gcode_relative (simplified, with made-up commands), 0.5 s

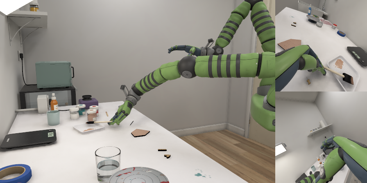R 586 -86 378, 52 80 -30, 84 -41 36, 118, tips 15 -28 141, 23 110 144, 6 110 144. L 863 252 25, 64 38 -66, 62 -76 17, 0, tips 16 -36 146, 16 -48 143, 6 -35 77. Camera 258 1266 400, 40 -90 -17, -92 -40 -1

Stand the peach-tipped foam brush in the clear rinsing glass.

T2 G91 G1 X-1.1 Y7.3 Z-4.6 A-0.3 B1.4 C0.0 S0.0
T2 M100 (thumb) 1.1 10.6 0.9
T2 M100 (index) -1.2 -10.9 4.1
T2 M100 (middle) -0.1 0.0 2.1
